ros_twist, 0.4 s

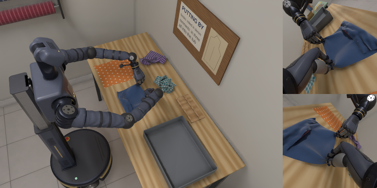R 622 -40 50, 4 3 -100, -8 100 2, 0, tips 15 40 126, 22 50 126, 4 47 126, -12 47 122, -28 49 109. L 607 133 50, 5 0 -100, -9 100 0, 0, tips 14 -40 125, 23 -48 125, 7 -49 126, -12 -47 122, -28 -49 109. Base. Camera 181 -938 1414, 24 56 -79, 92 -38 1

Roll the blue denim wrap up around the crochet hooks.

right_twist: {linear: {x: -0.026, y: -0.005, z: 0.062}, angular: {x: 0.00, y: -0.10, z: 0.00}}
right_gripper: {position: 0.000}
right_thumb: {thumb_x: 0.000, thumb_y: 0.000, thumb_z: 0.000}
right_index: {index_x: 0.000, index_y: 0.000, index_z: 0.000}
right_middle: {middle_x: 0.000, middle_y: 0.000, middle_z: 0.000}
right_ring: {ring_x: 0.000, ring_y: 0.000, ring_z: 0.000}
right_little: {little_x: 0.000, little_y: 0.000, little_z: 0.000}
left_twist: {linear: {x: -0.028, y: -0.003, z: 0.062}, angular: {x: 0.01, y: -0.11, z: 0.00}}
left_gripper: {position: 0.000}
left_thumb: {thumb_x: 0.000, thumb_y: 0.000, thumb_z: 0.000}
left_index: {index_x: 0.000, index_y: 0.000, index_z: 0.000}
left_middle: {middle_x: 0.000, middle_y: 0.000, middle_z: 0.000}
left_ring: {ring_x: 0.000, ring_y: 0.000, ring_z: 0.000}
left_little: {little_x: 0.000, little_y: 0.000, little_z: 0.000}
cmd_vel: {linear: {x: 0.000, y: 0.000}, angular: {z: 0.000}}
